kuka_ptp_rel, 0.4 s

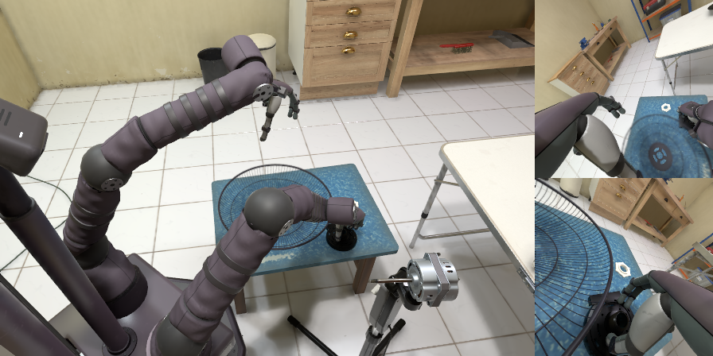R joints -7 32 -16 107 -36 4 20, 668 -289 434, 0 0 -100, 100 8 0, 52, tips 15 9 140, 24 76 140, 6 76 140, -9 32 70, -22 32 63. L joints -77 43 -55 55 -2 75 32, 556 -96 861, 0 0 -100, -100 0 0, 114, tips 15 25 137, 24 -109 141, 6 -109 140, -9 -32 70, -22 -32 63. Torso joints 43. Camera -80 -558 1406, 57 45 -69, 61 -79 -2

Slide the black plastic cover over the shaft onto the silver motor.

R: GRIP(42.5)
R: SET_thumb({thumb_x 0.1, thumb_y 4.2, thumb_z 0.0})
R: SET_index({index_x -0.1, index_y -4.9, index_z 0.1})
R: SET_middle({middle_x 0.0, middle_y -5.1, middle_z -0.1})
